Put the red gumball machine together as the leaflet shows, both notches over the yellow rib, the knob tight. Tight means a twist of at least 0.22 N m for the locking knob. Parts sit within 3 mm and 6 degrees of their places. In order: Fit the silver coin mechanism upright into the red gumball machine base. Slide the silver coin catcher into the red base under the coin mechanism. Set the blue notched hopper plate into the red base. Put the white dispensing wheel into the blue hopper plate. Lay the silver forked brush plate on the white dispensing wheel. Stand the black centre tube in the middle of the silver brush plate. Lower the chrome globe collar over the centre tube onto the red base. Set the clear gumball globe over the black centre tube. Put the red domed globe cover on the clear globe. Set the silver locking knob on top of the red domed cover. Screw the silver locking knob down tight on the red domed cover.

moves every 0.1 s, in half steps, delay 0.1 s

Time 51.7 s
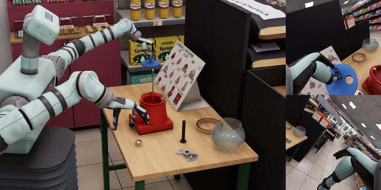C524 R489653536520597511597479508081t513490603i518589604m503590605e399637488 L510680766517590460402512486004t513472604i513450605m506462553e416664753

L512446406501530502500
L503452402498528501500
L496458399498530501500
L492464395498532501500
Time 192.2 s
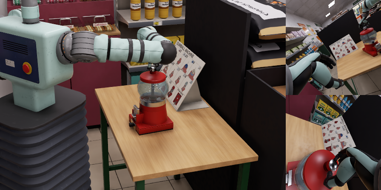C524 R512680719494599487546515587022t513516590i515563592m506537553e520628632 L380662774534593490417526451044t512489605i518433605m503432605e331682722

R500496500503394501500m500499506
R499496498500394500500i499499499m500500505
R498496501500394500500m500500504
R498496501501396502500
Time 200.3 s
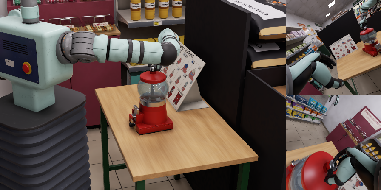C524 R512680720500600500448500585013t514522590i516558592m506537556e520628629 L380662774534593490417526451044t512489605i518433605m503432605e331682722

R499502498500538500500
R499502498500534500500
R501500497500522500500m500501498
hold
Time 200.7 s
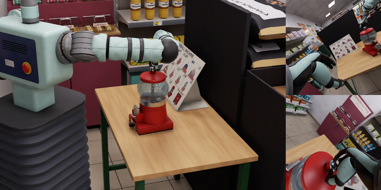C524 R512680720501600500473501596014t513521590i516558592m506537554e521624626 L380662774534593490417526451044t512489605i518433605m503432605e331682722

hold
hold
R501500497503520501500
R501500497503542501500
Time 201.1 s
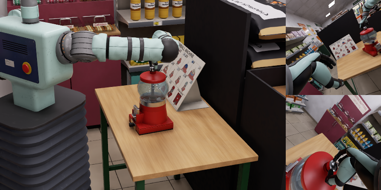C524 R512680720501600500476501597014t513521590i516558592m506538553e521624626 L380662774534593490417526451044t512489605i518433605m503432605e331682722

R501500497500548500500
R501500497500546500500
R502500499500530500500
Rt507519491
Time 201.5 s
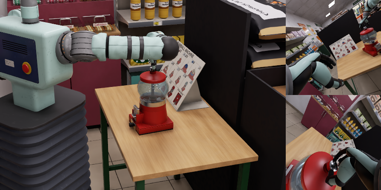C524 R511680720501600500508500600014t511521590i516558592m506538553e522622625 L379662774534593490417526451044t512489605i518433605m503432605e331682722

hold
hold
R502500496501522502500
R501500497500542500500
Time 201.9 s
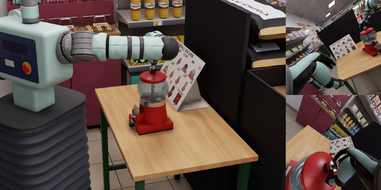C524 R512680720501600500512500599014t512521590i517558592m506538553e522622626 L380662774534593490417526451044t512489605i518433605m503432605e331682722

R501500497500548500500
R501500497502546499500
R502500496502530499500
hold
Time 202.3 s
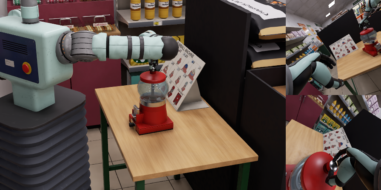C524 R511680720501600500543499590014t511521590i517558592m506538553e521622628 L380662774534593490417526451044t512489605i518433605m503432605e331682722

Rt509520491
hold
R502500496500506500500
R502502496500524500500
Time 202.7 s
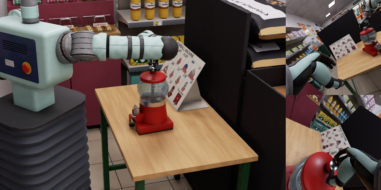C524 R511680720501600500547499588014t511521590i517558592m506538553e521623628 L380662774534593490417526451044t512489605i518433605m503432605e331682722

R502502496500542500500
R502502496500548500500
R502502496500546500500
R502500496500532500500t511520491
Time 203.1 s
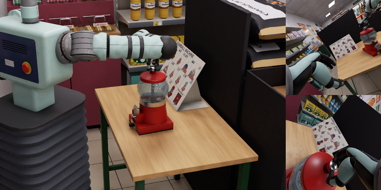C524 R511680720501600500569499572014t510521590i517558592m506538553e521623632 L379663774535593490417526451044t512489605i518433605m503432605e331682722

hold
hold
Rt513520490
R502498496500500500500
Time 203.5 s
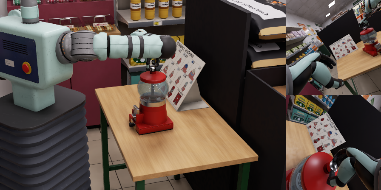C524 R511680720501600500575499566014t509521590i518558592m506538553e520624635 L380663774535593490417526451044t512489605i518433605m503432605e331682722

hold
Rt514521490
hold
R501498497500500500500
R501498497
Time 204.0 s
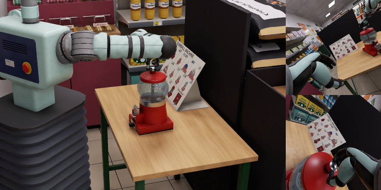C524 R511680720501600500574499567014t510521590i518558592m506538553e520624634 L380662774534593490417526451044t512489605i518433605m503432605e331682722

hold
hold
Rt503518492
hold
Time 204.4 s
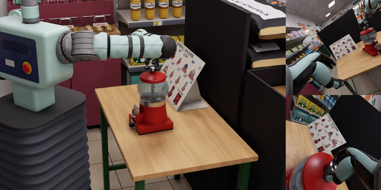C524 R511680720501600500573499568012t521523590i516557592m506538553e520624634 L380663774534593490417526451044t512489605i518433605m503432605e331682722

Rt501515494i501482490
Rt501506498i500492497
Rt499499500i498501500
Rt498498500i495503500
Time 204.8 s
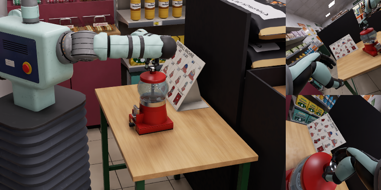C524 R511680720501600500574499568011t522523591i520556592m506538553e520624634 L380662774534593490417526451044t512489605i518433605m503432605e331682722

Rt499497501i498503500
Rt499497500i499503500
Rt500495501i500504500
Ri500504500
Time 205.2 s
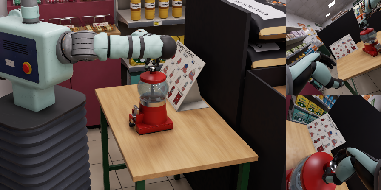C524 R511680720501600500574499567017t521520591i516560592m506538553e520624634 L380662774534593490417526451044t512489605i518433605m503432605e331682722

Rt498498500i499503500m500499502
Rt496499499i498501499m500500505
Rt495499499m500500506
Rt495499500i498500500m500500505
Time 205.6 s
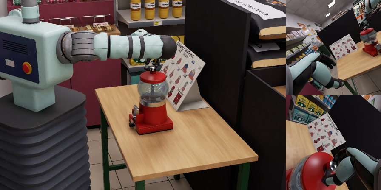C524 R511680720501600500574499567021t518517591i515563592m506537556e520624634 L380662774534593490417526451044t512489605i518433605m503432605e331682722

Ri499500500m500500504
Rt498500500m500499504
hold
hold
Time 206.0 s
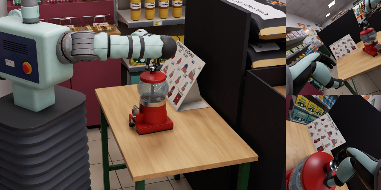C524 R511680720501600500574499567021t514516591i514563591m506537561e520624634 L380662774534593490417526451044t512489605i518433605m503432605e331682722

hold
R499496498500502500500
R497496499500506500500
hold
R499498498
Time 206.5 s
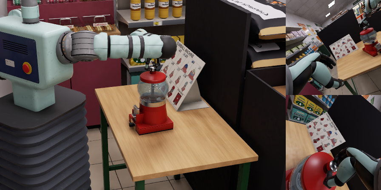C524 R511680720501600500575500566021t514516591i514563591m506536562e520624635 L380662774534593490417526451044t512489605i518433605m503432605e331682722

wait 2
R501498497t499496500i499504500
R502494496t499495500i499505500
R501476497i499504500
R498456497
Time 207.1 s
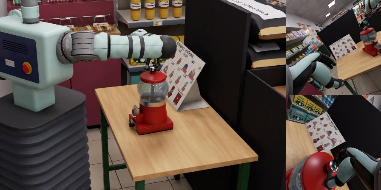C524 R512680720501600500576500565025t513514591i513566591m506536562e520624635 L380662774534593490417526451044t512489605i518433605m503432605e331682722

R493440488
R485434476
R471444452
R458458432
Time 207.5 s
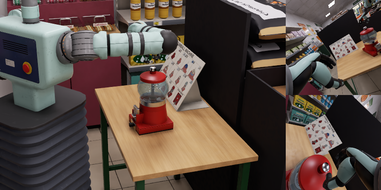C524 R510669718501600500576499565028t513512591i513568591m506536562e521617633 L380662774534593490417526451044t512489605i518433605m503432605e331682722

R452476422
R450490423
R461496437
R474498457
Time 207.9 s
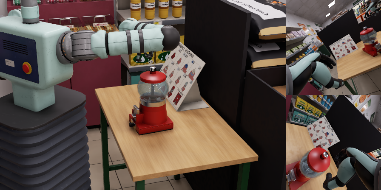C524 R500663702501600501576499565028t513512591i513568591m506536562e522611623 L380662774534593490417526451044t512489605i518433605m503432605e331682722

R486500478
R495500491
hold
hold
